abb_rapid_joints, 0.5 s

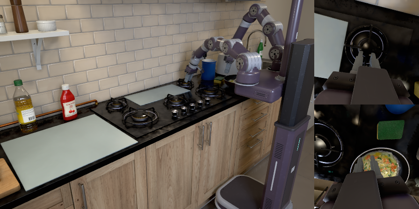R joints 9 28 8 114 15 21 -44, 454 -231 1033, 16 7 -98, 37 -93 0, 24. L joints -22 68 9 44 -13 38 30, 666 -17 963, 38 0 -93, 0 -100 0, 24. Torso joints 806. Base. Camera -586 1399 1523, 70 -61 -38, -66 -75 -2
T_ROB_R: MoveAbsJ [8.9,28.4,8.4,114.4,14.7,20.7,-44.0], vmax, fine, tool0;
T_ROB_R: g_MoveTo 23.7;
T_ROB_L: MoveAbsJ [-21.5,68.5,9.5,44.3,-12.8,37.6,30.1], vmax, fine, tool0;
T_ROB_L: g_MoveTo 23.7;
Set_torso [805.6];
Set_base [0.0,0.0,0.0];

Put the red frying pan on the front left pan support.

T_ROB_R: MoveAbsJ [8.8,27.1,8.8,116.5,14.3,20.0,-41.0], vmax, fine, tool0;
T_ROB_L: MoveAbsJ [-21.5,65.6,10.1,46.4,-12.4,37.6,28.7], vmax, fine, tool0;
Set_base [0.0,0.2,0.0];
